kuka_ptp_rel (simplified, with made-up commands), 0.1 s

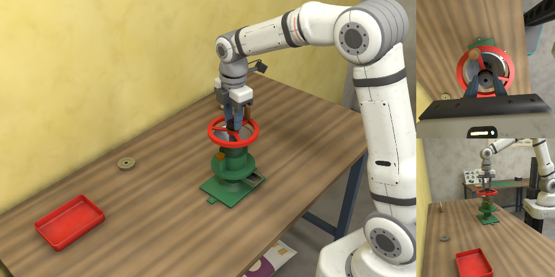R joints 78 17 101 0 62 96, 166 -486 1057, 0 1 -100, -11 99 1, 31. Torso joints 481. Base. Camera 644 321 1709, -35 -72 -60, -88 46 -3

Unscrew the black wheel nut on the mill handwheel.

PTP_REL {A1 -0.06, A2 -0.06, A3 -0.08, A4 -0.14, A5 0.16, A6 -11.41}
GRIP(0.1)
